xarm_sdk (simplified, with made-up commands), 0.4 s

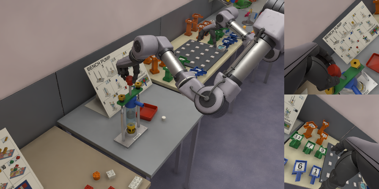R 580 -229 272, 0 0 -100, 100 0 0, 96, tips 15 -12 123, 26 105 124, 5 106 125, -16 106 122, -40 102 103. L 501 450 337, 0 0 -100, -100 -2 0, 29, tips 16 -24 124, 22 -68 126, 5 -68 125, -12 -43 55, -28 -41 51. Base. Camera -270 1100 966, 60 -56 -58, -68 -73 1
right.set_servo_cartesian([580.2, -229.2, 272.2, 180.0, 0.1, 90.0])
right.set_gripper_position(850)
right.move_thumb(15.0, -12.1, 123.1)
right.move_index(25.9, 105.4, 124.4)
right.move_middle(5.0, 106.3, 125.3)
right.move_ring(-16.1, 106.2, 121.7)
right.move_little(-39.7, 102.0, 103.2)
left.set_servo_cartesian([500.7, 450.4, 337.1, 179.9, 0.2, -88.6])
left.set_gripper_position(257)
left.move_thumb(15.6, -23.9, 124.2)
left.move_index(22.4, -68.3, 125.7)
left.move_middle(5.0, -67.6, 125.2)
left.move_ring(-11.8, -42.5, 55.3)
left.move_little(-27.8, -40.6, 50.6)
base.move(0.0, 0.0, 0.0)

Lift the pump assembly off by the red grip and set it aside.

right.set_servo_cartesian([580.7, -229.0, 272.3, 179.9, 0.1, 90.0])
right.move_thumb(15.0, -12.0, 123.1)
left.set_servo_cartesian([530.4, 459.5, 330.4, 179.9, 0.2, -88.6])
left.set_gripper_position(124)
left.move_thumb(21.3, -65.0, 106.1)
left.move_index(20.3, -45.6, 118.1)
left.move_middle(5.0, -48.3, 116.2)
left.move_ring(-11.5, -41.7, 55.9)
left.move_little(-27.7, -40.7, 50.7)
base.move(0.2, 0.1, 0.0)
